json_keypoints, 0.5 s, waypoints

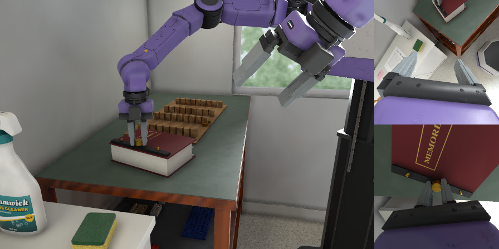R 610 -361 90, 0 0 -100, -82 57 0, 24. L 578 71 321, 21 -62 -76, -87 24 -44, 94. Base. Camera 978 406 436, -55 -77 -34, -81 58 -1
{"right": {"points": [610.0, -361.3, 209.8, 628.5, -373.6, 89.8, 592.2, -348.5, 89.7]}, "left": {"points": [552.1, 145.3, 412.3, 528.4, 85.0, 296.3, 627.1, 57.6, 346.4]}, "base": [0.0, 0.0, 0.000]}

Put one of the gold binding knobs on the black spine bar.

{"right": {"points": [609.9, -361.4, 209.5, 623.8, -384.5, 89.5, 596.8, -337.6, 89.5]}, "left": {"points": [552.3, 145.2, 412.1, 528.6, 84.9, 296.2, 627.3, 57.5, 346.3]}}
